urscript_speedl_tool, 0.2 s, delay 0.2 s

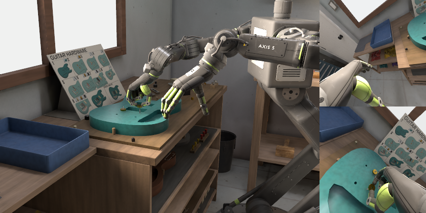R -73 416 1352, 9 100 -3, -92 9 38, 7, tips 18 31 107, 18 62 108, 7 45 64, -10 43 57, -22 41 52. L 78 311 971, 1 100 -1, 99 0 14, 96, tips 15 12 123, 21 -106 124, 4 -106 125, -13 -107 122, -28 -104 102. Base. Camera 496, 0 29 96, 100 -1 0

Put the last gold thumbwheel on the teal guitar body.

speedl(in_tool([-0.001, 0.001, 0.009, 0.00, 0.00, 0.00]), a=5) # right
rq_move(255) # right
set_thumb([0.000, 0.000, 0.000]) # right
set_index([0.000, 0.000, 0.000]) # right
set_middle([0.000, 0.000, 0.000]) # right
set_ring([0.000, 0.000, 0.000]) # right
set_little([0.000, 0.000, 0.000]) # right
speedl(in_tool([0.000, 0.000, 0.000, 0.00, 0.00, 0.00]), a=5) # left
rq_move(0) # left
set_thumb([0.000, 0.000, 0.000]) # left
set_index([0.000, 0.000, 0.000]) # left
set_middle([0.000, 0.000, 0.000]) # left
set_ring([0.000, 0.000, 0.000]) # left
set_little([0.000, 0.000, 0.000]) # left
set_base([0.000, 0.000, 0.00])
